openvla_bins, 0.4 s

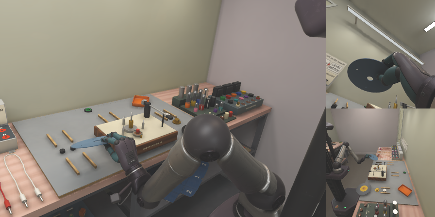R -196 109 833, -73 -31 61, 7 -92 -38, 0, tips 14 35 124, 23 49 124, 3 47 125, -10 43 56, -22 42 50. Base. Camera 637, 11 -91 -41

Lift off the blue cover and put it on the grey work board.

119 186 142 127 131 129 0 128 128 128 128 128 128 128 127 127 128 128 128 128 128 128 128 128 128
